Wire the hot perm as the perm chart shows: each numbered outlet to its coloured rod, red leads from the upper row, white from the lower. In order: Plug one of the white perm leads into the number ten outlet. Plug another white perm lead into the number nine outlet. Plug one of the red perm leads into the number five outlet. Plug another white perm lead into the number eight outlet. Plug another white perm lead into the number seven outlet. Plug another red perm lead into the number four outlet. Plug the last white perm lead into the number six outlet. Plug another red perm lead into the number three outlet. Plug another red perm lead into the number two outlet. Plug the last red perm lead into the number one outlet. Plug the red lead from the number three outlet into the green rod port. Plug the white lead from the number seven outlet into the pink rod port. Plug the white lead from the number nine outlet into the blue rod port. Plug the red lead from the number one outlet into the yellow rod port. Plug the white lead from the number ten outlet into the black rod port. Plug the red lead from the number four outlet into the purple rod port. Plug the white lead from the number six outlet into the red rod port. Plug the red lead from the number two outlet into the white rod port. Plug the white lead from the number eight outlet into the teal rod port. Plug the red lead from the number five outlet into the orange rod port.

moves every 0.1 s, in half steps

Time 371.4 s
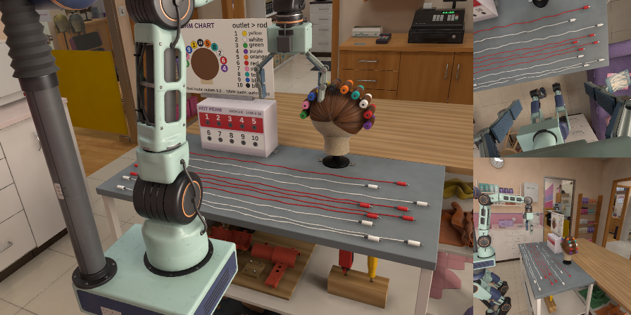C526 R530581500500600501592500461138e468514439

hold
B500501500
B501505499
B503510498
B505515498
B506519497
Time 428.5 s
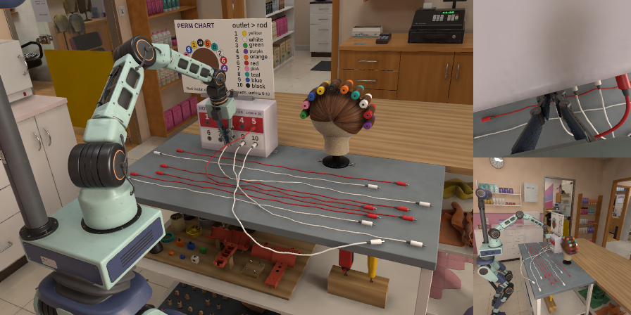C526 R482657623511597523589500455012e425555544

R509498519
R511498520
R510500517
hold
hold
R506500510503500497500
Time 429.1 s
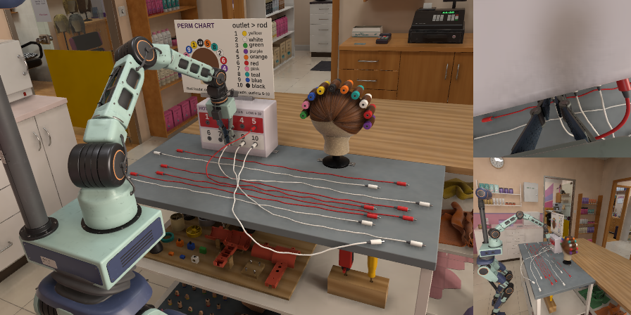C526 R482657624511597523589500455012e425556544

R501500502501500498510
R502500501500500500507
hold
hold
R495500497
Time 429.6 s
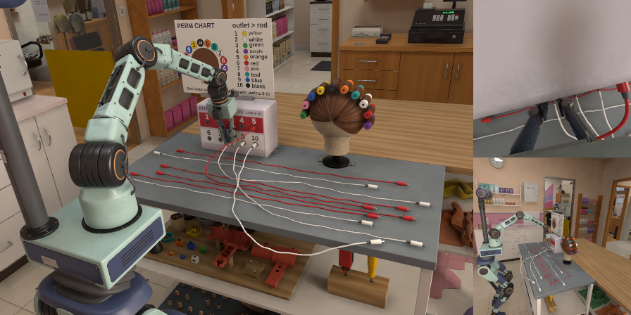C526 R482657624511597523589500455019e425556544

R484500473
R473502452
R479500463
R493500488500500500500
hold
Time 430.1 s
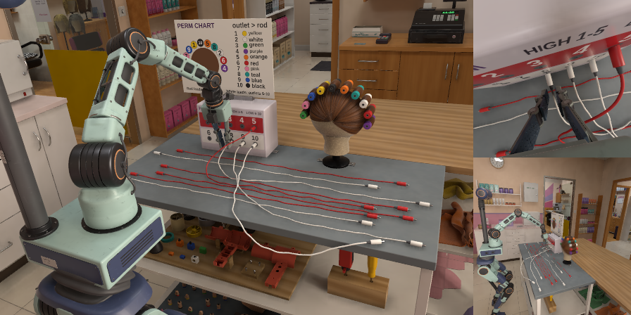C526 R478657617511597523589500455019e422549540

R502500501500500500489
hold
R500500500
hold
hold
hold
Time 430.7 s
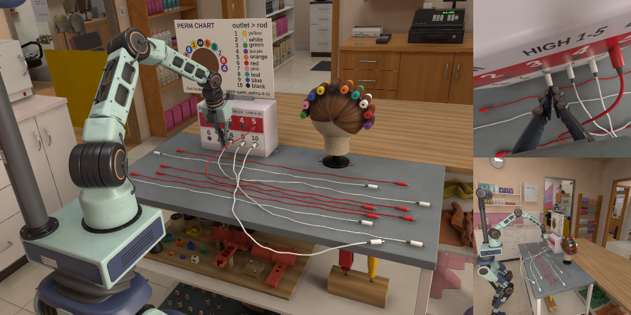C526 R478657617511597523589500455006e422549540

R501500502
R502500507
R506500510
R506500510502500499500
R507498512
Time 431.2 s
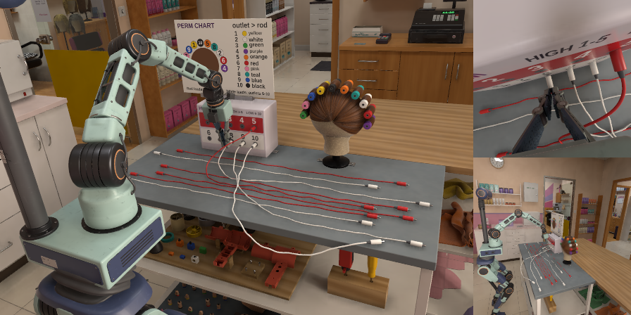C526 R479657618511597523589500455005e422550541

R510498517
hold
R510498517505500497500
hold
hold
R509498519
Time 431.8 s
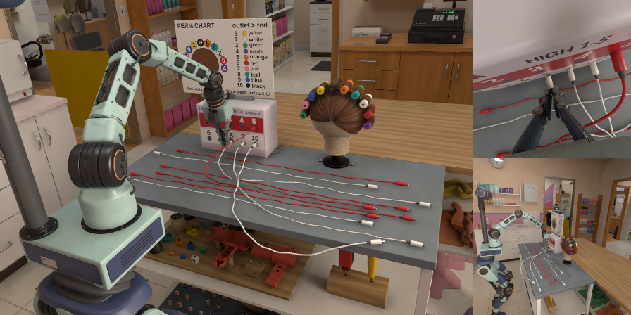C526 R479657618511597523589500455005e423551541

R511496520
R513496522507500496500
R512496524
hold
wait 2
R512494524
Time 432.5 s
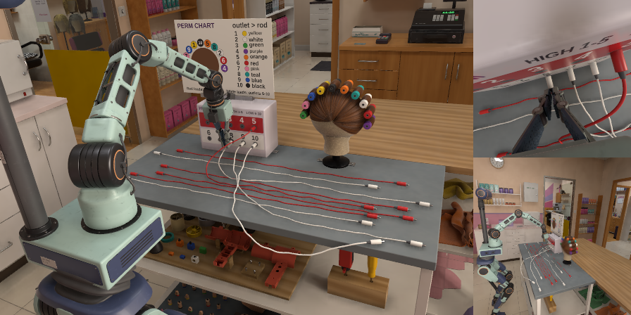C526 R479657618511597522589500455005e423551542

R512492524
hold
R510496517505500497500
hold
hold
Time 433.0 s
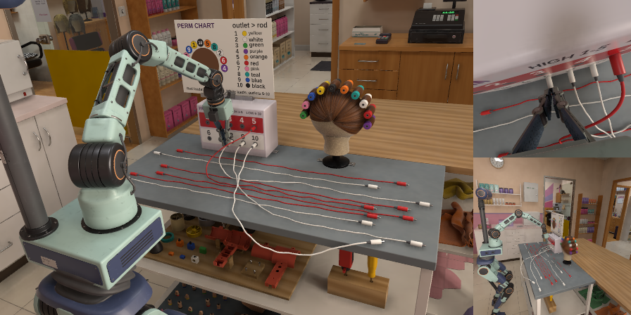C526 R479657619511597523589500455005e423551542

R506500510502500499500
R501500502502500499516
R502500501502500499500
hold
R504500501500500500500
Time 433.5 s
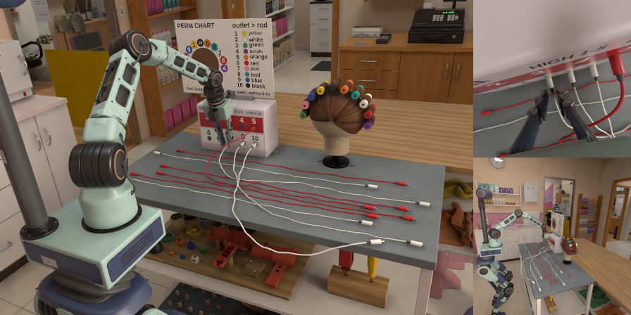C526 R479656619512597523589500455022e423550541

hold
hold
hold
R496472493500496500500
R490444485500492500500e483466477
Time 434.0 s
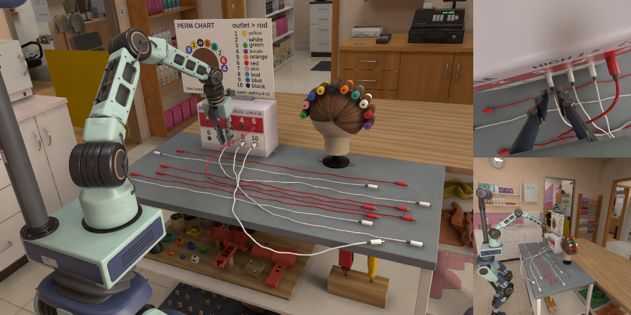C526 R479654619511597523590500456022e423549540

R484430481498482499500
R477430484498470499500
R468436487498464499500
R455446492498464499500
R439464505496462499500
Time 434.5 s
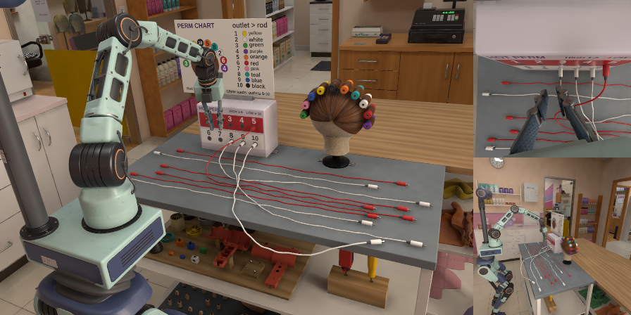C526 R469636615505597525599499485022e420538531

R430482513496462499500
R428498520498464499500
R428506522498464499500
R427512524498462501500
R429518527498464501500
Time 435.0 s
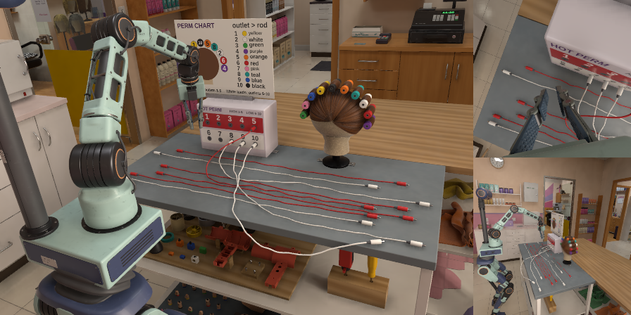C526 R452636620498597523599498517022e417537530

R433520526498464499500
R433522526498464499500
R433524526498464499500e486524523
R433526528498464499500e485528525
R433526528498464501500e491530527
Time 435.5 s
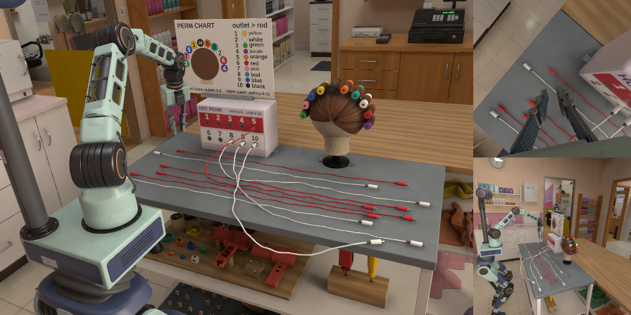C526 R431643628491598517585498553022e414543536

R437528527498464501500e493532527
R437532527500462500500
R435534528500462500500
R441536528500464500500
R446540525498466499500
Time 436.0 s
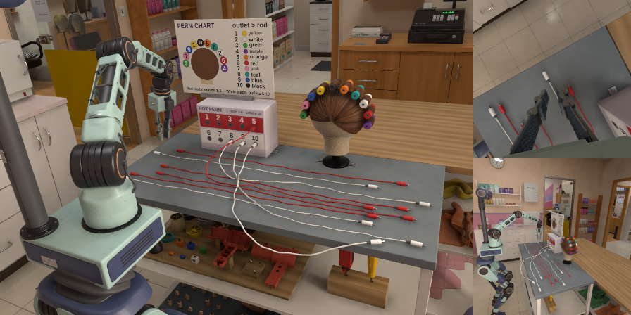C526 R414652635486598511561499579022e411554544

R453540521498470499500
R462538517499476502500
R477534510501486502500
R488528505
R494516500500500500500
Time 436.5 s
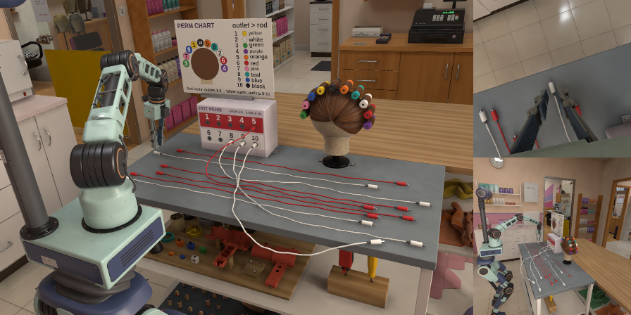C526 R407661638484598508549500587022e410564550

hold
hold
hold
hold
R499514502500496500500
R498526501500494500500
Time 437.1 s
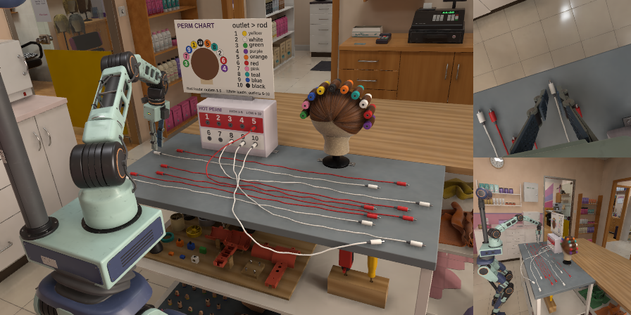C526 R407663639485598508547500588022e410565551

R498530499500496500500
R500524500502498501500
R500522500500498500500
R500518500
R500514500
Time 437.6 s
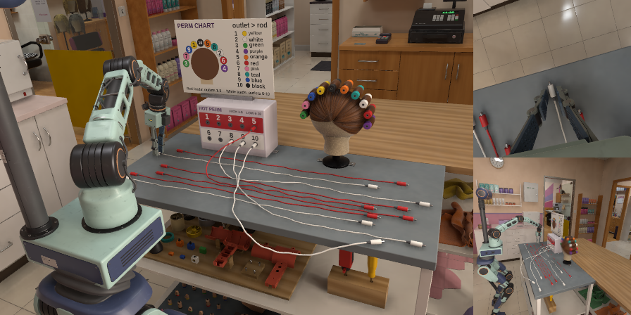C526 R406669639484598507546500589022e410568552

R500508500
R500506500
R500506500500500500478
hold
hold
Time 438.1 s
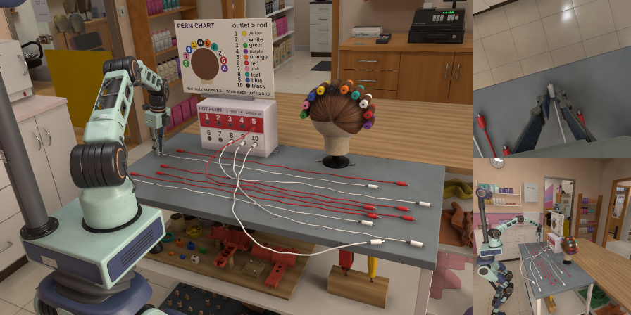C526 R407670639485598508546500589012e410569552

hold
hold
hold
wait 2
R506484493500506500500
R513466489500514500500
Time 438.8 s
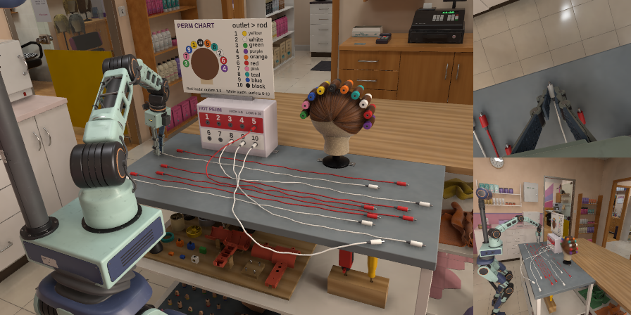C526 R407668638485598509548500587012e410567552

R524460486500524500500
R532470481498532499500
R535480478498536499500e493464480
R535482478498536499500e492468481
R537488479498536499500e497470481
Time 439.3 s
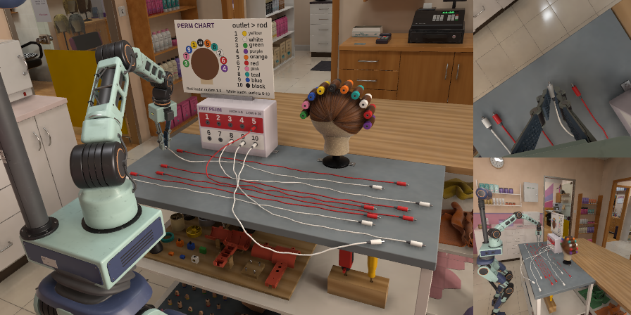C526 R415661633488598512571500571012e410557546

R539490477498536499500e496472482
R540494475498536499500
R539494477501536498500
R540498475501536498500
R540498475500536500500
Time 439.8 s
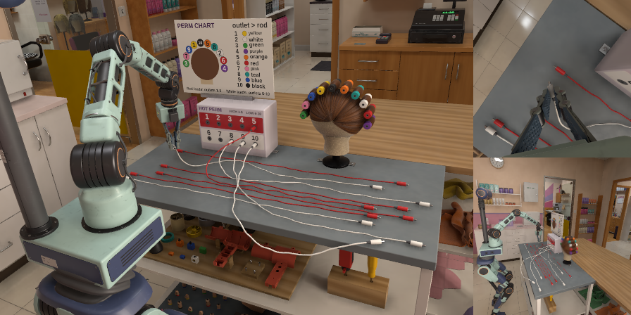C526 R427659626493598516592500539012e409549541

R540498475498536499500
R542498476498536499500
R539500477500536500500
R540502475500538500500
R538502475499536498500
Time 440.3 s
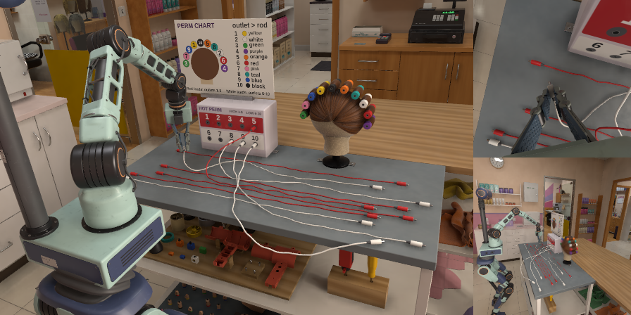C526 R438659619499598518600500505012e409546539

R540502475499536498500
R542502476500538500500
R540502475500536500500
R539502477498534499500
R537504477498534499500e489504501
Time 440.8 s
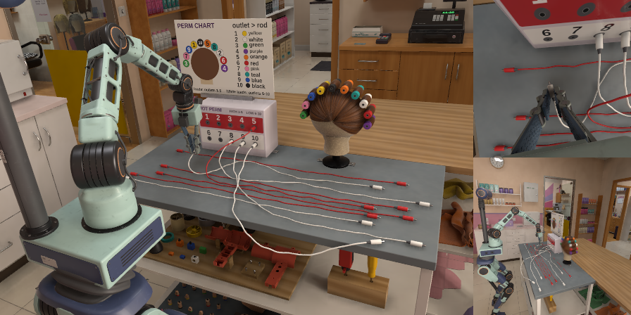C526 R449660613505599517596500471012e409544537

R532504480500532500500
R527502482501524498500
R527500484501514498500
R522500487500508500500
R513500491
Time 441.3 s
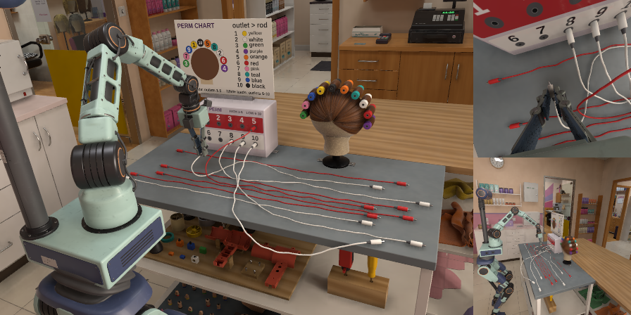C526 R456660608508598516589500455012e408544537

R505500497
hold
hold
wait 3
R512494516
R527488532
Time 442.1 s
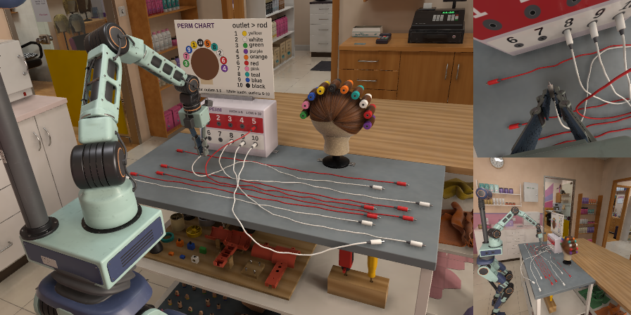C526 R457659609508598516589500455012e409545538

R536488543
R535490547
R529494547
R526496542
R520500534
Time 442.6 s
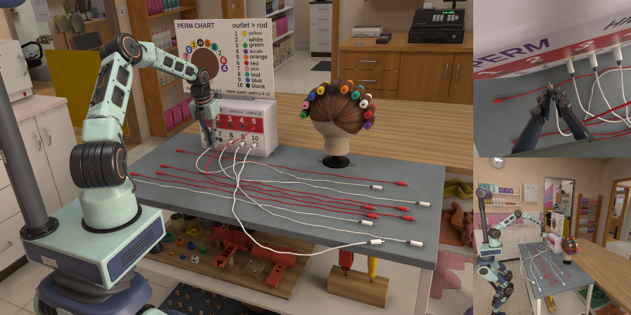C526 R466657622508599515589500455012e416554544

R514500524
R509500521
R508500517
R509500515
R509500515
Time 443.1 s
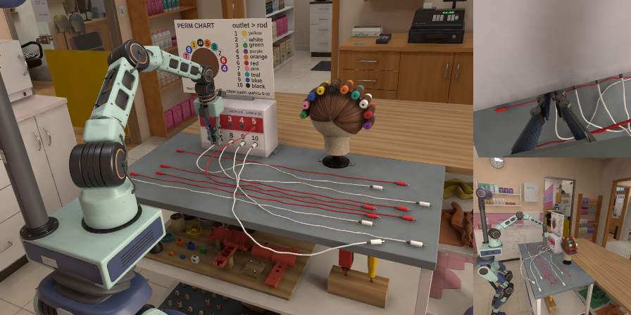C526 R469657627508598516589500455012e419559547

R507498514502500501500
R506498516504500499500
R509498519
R509496521505500497500
R509496519
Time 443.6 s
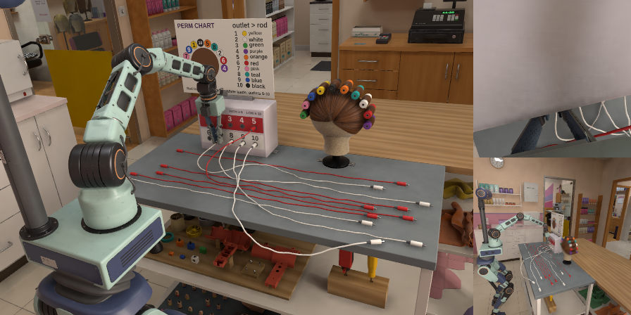C526 R470657629508598516589500455012e421561548

hold
R505496512
hold
hold
R502498507502500499500
R501498502500500500510
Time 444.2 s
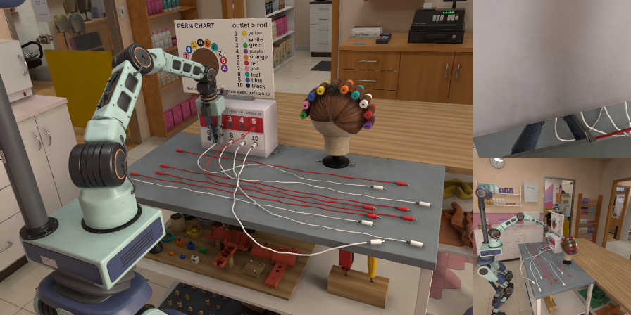C526 R470657630508598516589500455012e421561548

hold
R499500502
hold
R498500499
hold
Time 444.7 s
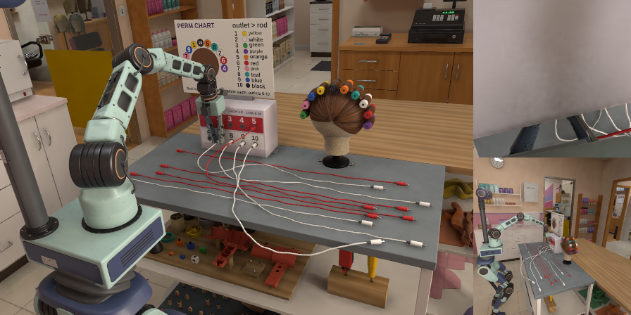C526 R470657630508598516589500455022e421561548

hold
R496474493500496500500
R490448485500490500500e486464482
R484444481500480500500
R482456483500470500500
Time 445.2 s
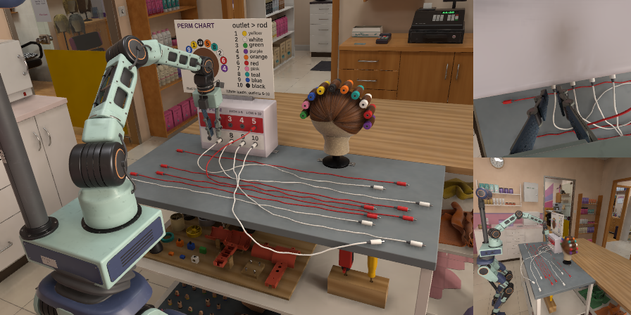C526 R468649627507598517593500463022e419555545

R477464484500464500500
R471470484498462499500
R462480486498462499500
R457488491499462502500
R454496494499462502500
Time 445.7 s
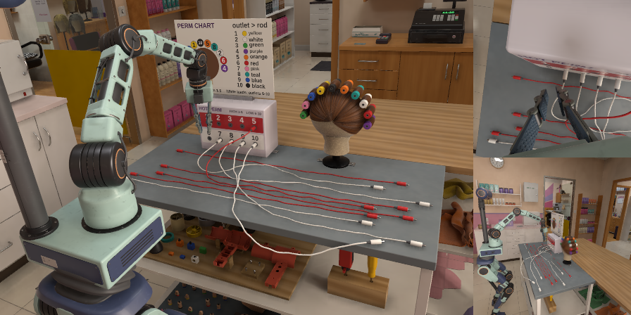C526 R458642623500598518600500501022e418546538

R453502498500462500500
R452506502500464500500
R454508502500464500500
R457512505499462502500
R456516509499462502500
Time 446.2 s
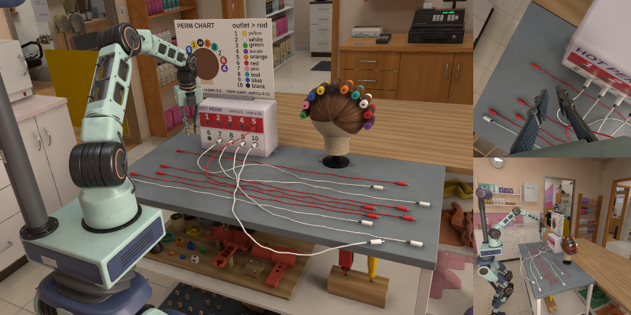C526 R445644624494598517593500536022e417544537

R458518510500464500500e493512511
R458518512500464500500
R459520514500462500500
R464524517500462500500
R468526520500464500500
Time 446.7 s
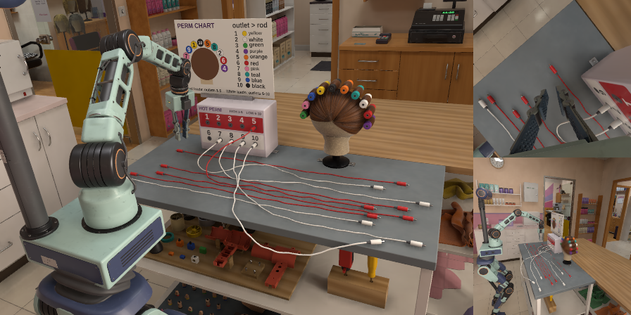C526 R435649627489599513577500564022e417549541

R473526524500464500500
R478528527501462502500
R484530529501464502500
R492530529500470500500
R499526529500474500500
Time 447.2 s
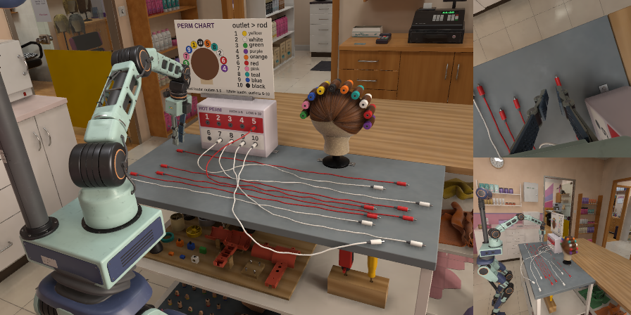C526 R430658636485599508549500587022e420561548

R504524526502484501500
R507520522502492501500
R505512514
hold
hold
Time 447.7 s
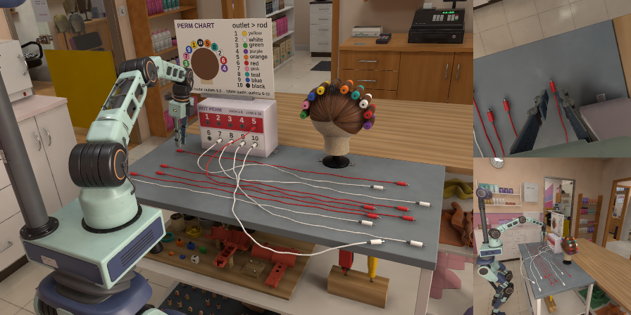C526 R431661639484599507544500590022e422570552

hold
hold
R497514503500502500500
R497526505
R497530503500502500500
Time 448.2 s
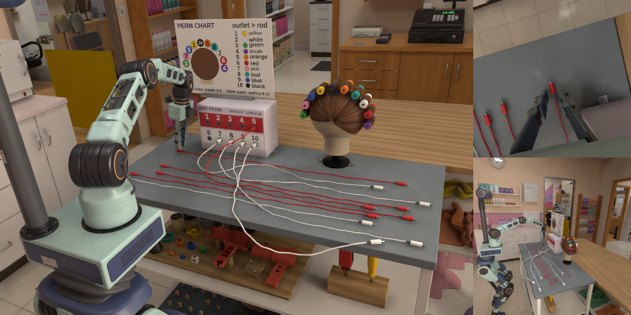C526 R430664640484599507544500590022e422572553

R498526501
R498520499
R500518500
R500512500
R500510500500502500500
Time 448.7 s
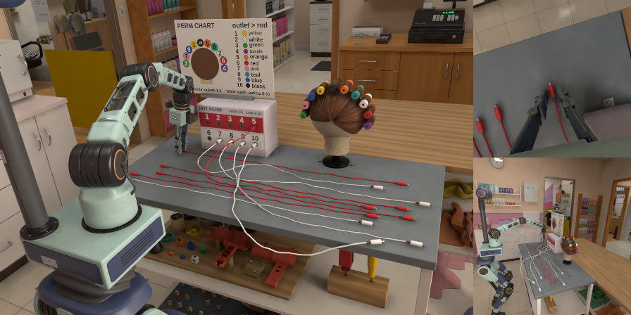C526 R430669640485599508545500589022e422574554

hold
hold
hold
R500506500500500500490
R500506500500500500490
R499504498499500502481
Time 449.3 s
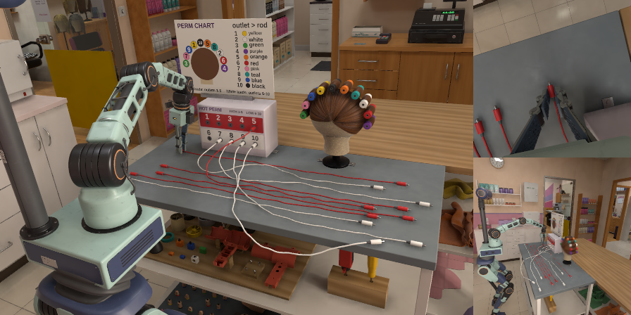C526 R430670640485598508546499589013e422574554

hold
hold
hold
hold
hold
R498484485498506499500
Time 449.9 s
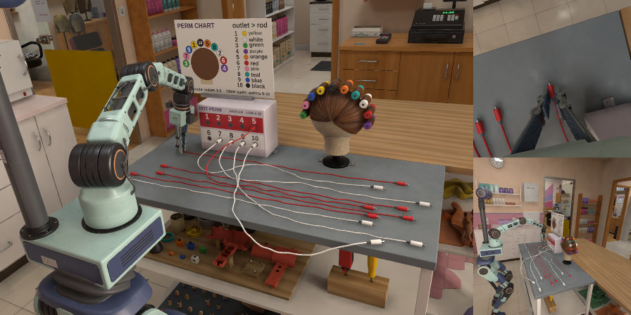C526 R430669640484598508546500589012e422574553

R497464472498514499500
R502450468501524498500
R514458464500532500500e481434470
R520464464498534499500
R526466463498536499500
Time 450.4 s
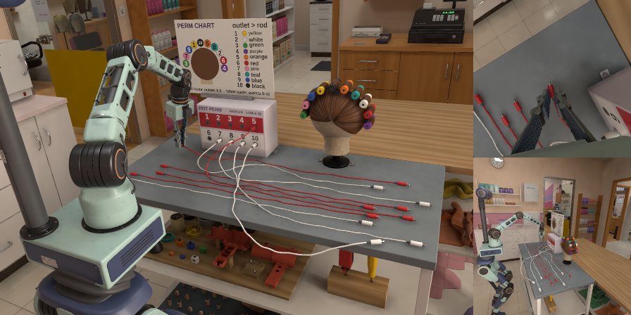C526 R433658630487598513568499573012e418556546

R532470463498536499500
R534476464498536499500
R536478464498536499500
R540480465500536500500
R542482466500536500500
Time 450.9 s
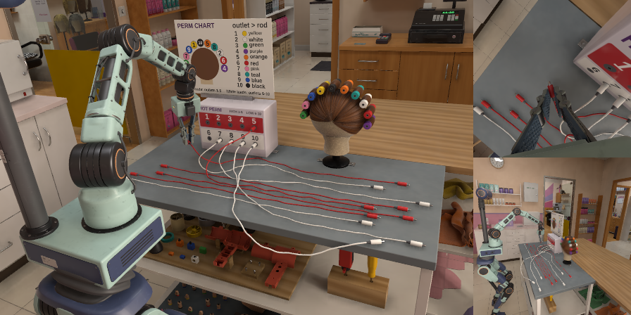C526 R443652620492598517589500545012e417545538

R544484466498536499500
R544486468498536499500
R546488469498536499500
R546490467498536499500
R547488469500536500500
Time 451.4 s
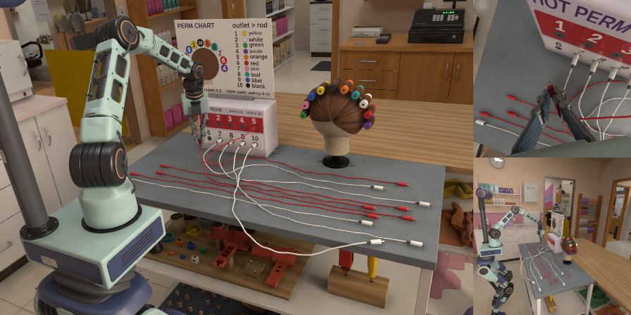C526 R456648611498598518599500512012e418540533

R547490469501536498500
R547490469499536498500e492492492
R547490469498536499500e493496494
R547492471500536500500e499496496
R547494471500536500500e501496496
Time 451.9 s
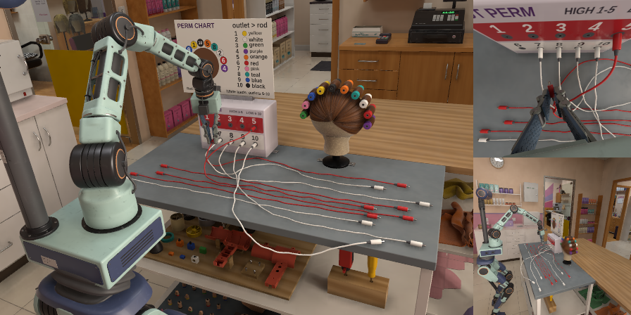C526 R469646603504598518597500477012e417537530

R546492473498534499500
R542492476498530499500
R534492480501524498500
R529490485501516498500
R522488487500508500500
